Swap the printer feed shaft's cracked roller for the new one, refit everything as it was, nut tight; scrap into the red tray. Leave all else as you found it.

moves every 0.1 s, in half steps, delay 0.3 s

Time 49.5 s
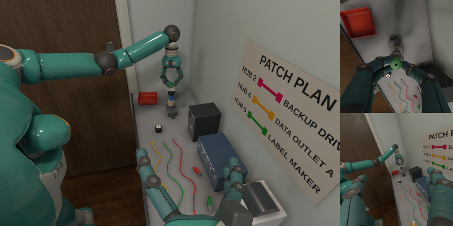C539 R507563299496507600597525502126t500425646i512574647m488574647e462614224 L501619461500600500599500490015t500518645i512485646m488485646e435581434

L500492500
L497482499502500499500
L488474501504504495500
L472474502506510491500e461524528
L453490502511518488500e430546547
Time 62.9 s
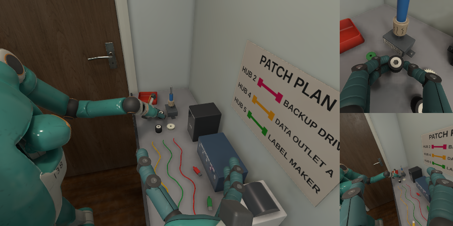C539 R507563299496507600597525502126t500425646i512574647m488574647e462614224 L487657446546567558579500438027t500522645i512478647m488478646e388631423

hold
L500504500
L500506500
L500506500500500500500
hold
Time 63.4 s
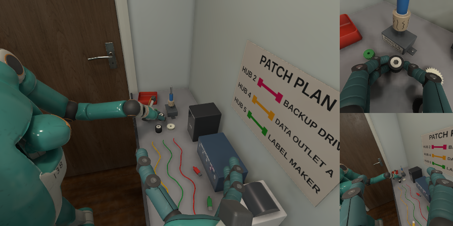C539 R507563299496507600597525502126t500425646i512574647m488574647e462614224 L487660446546567558579500438027t500522645i512478647m488478646e387632422

hold
L500504500t500494498i500506499m500505499
L500500500t500499500i500501500m500500501
Lt500501500i500498500m500498500
L500498500t500502500i500497500m500497500
L500488500t500503500i500496500m500496500
L500472500t500506500i500495500m500494500
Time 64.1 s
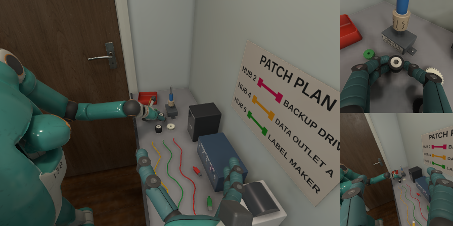C539 R507563299496507600597525502126t500425646i512574647m488574647e462614224 L487660446546567558579500438028t500523645i512477647m488478646e387632422

L501450504502504499500m500496500
L502436511502512499500e498480530
L503436519503520498500m500499500e489472544
L506444527505528497500
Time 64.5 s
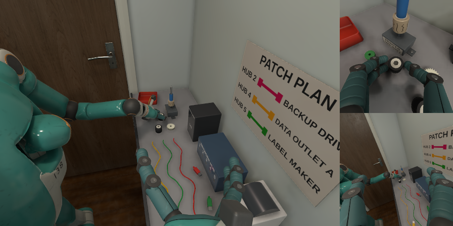C539 R507563299496507600597525502126t500425646i512574647m488574647e462614224 L487657446546567558579500438036t500526645i512473647m488474646e388632422

L512454533504530495500
L523460538504530495500
L536476543504522495500
L548488542503514498500e522472526
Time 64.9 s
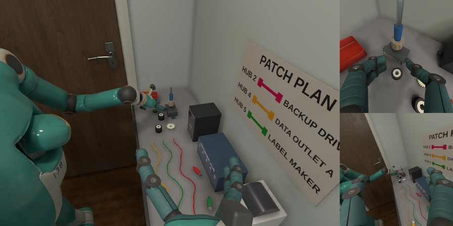C539 R507563299496507600597525502126t500425646i512574647m488574647e462614224 L488642450557564552567500426042t500530645i512471647m488471646e384625432

L544498533
L532502522
L517502510
hold
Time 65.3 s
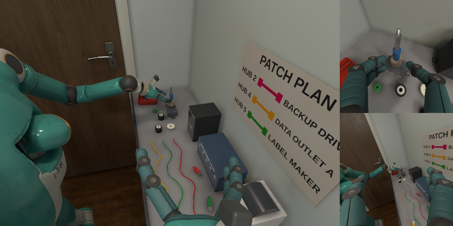C539 R507563299496507600597525502126t500425646i512574647m488574647e462614224 L497638459565562544556501417042t500530645i512471647m488471646e387619438

hold
hold
L497502499t500495500i500506500m500505500
L497502499500498500500
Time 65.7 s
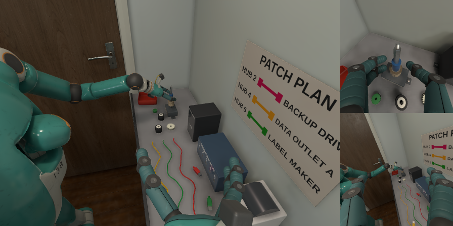C539 R507563299496507600597525502126t500425646i512574647m488574647e462614224 L500638461565562544556500417042t500530645i512471647m488471646e389619438

Lt500495500i500506500
L500498500500502500500t500495500i500506499m500505500
Lt500495500i500506499
L500500500t500495500i500506500m500504500
Lt500495500m500505500
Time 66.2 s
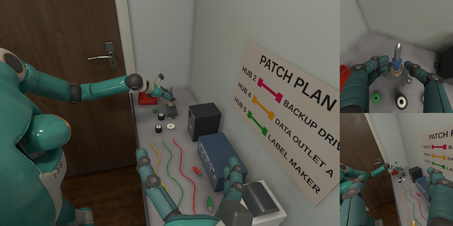C539 R507563299496507600597525502126t500425646i512574647m488574647e462614224 L500638461565562545557500418032t500525645i512476647m488475646e389619438

Lt500495500i500504500
Lt500495500i500505500m500504500
Lt500495500i500505500m500505500
Lt500501500i500500499
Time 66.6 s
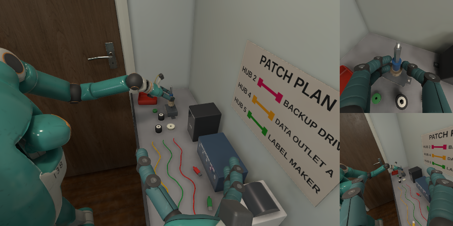C539 R507563299496507600597525502126t500425646i512574647m488574647e462614224 L500638461565562544556500417021t500519645i512482647m488480646e389619438

L500498500i500500499m500505500
L500484500t500496499i500504499m500501500
L500464500t500491497i500506499m500502499
L500438500t500488496i500508498m500504498e512476518
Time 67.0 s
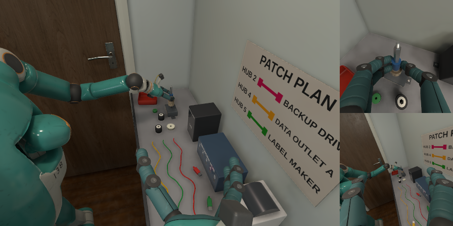C539 R507563299496507600597525502126t500425646i512574647m488574647e462614224 L500638461565562544556500417016t500518646i512484647m488485647e389619438

L500416500i500509497m500506497e518468524
L498406501e524464525
L497412499e522466522
L486434493m500505498e508476516
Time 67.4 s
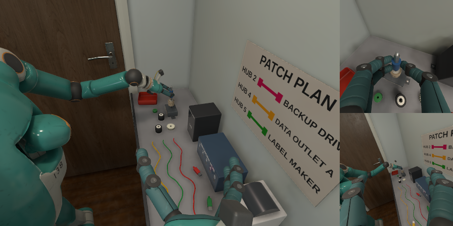C539 R507563299496507600597525502126t500425646i512574647m488574647e462614224 L500628461565561544556500417013t500516646i512485647m488485647e391614441

L467458484e488490511
L441494470e457510505
L424516462e434522499
L421546462e420532489
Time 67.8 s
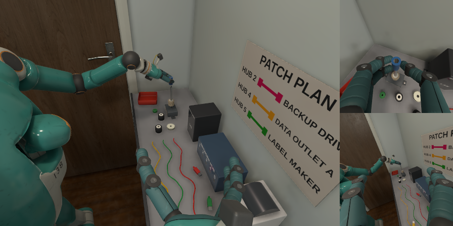C539 R507563299496507600597525502126t500425646i512574647m488574647e462614224 L498612460565562544556500417013t500515646i512485647m488485646e393609445

L431568465e416536479
L445588472e422540470
L459598479e431538465
L466604482e435534461
